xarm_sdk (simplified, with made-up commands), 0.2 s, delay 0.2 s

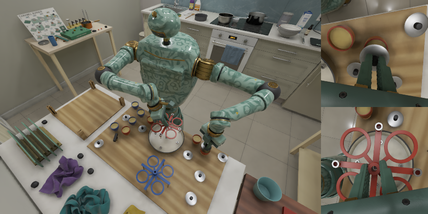R 398 162 173, -13 40 -91, 95 30 0, 19. L 380 387 100, 1 -1 -100, 50 86 0, 10. Base. Camera 808 335 773, -60 -31 -74, -46 89 0
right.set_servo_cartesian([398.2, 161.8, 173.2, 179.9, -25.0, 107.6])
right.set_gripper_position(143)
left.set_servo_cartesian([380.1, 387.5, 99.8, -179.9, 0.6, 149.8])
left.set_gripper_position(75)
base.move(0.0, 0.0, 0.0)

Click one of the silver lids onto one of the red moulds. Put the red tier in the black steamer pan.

right.set_servo_cartesian([398.9, 160.9, 167.4, 179.9, -25.0, 107.6])
right.set_gripper_position(0)
left.set_servo_cartesian([380.1, 387.4, 99.9, -179.9, 0.6, 149.8])
left.set_gripper_position(0)
